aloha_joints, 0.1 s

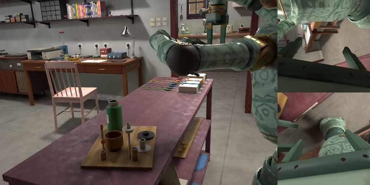R joints 143 -14 -84 77 -88 115 -134, 317 150 380, 0 0 -100, 19 -98 0, 110. L joints 37 92 -15 124 -53 101 -27, 303 251 310, -35 -82 -46, 27 38 -88, 110. Torso joints 239. Base. Camera -373 1053 476, 79 -55 -27, -58 -81 -5
[0.637, 1.611, -0.270, 2.161, -0.924, 1.762, -0.472, 1.00, 2.501, -0.247, -1.466, 1.349, -1.539, 1.999, -2.341, 1.00, 0.239, 0.000, 0.000, 0.000]

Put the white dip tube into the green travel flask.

[0.714, 1.570, -0.303, 2.153, -1.145, 1.818, -0.205, 1.00, 2.504, -0.247, -1.465, 1.346, -1.539, 2.002, -2.345, 1.00, 0.236, 0.000, 0.000, 0.000]
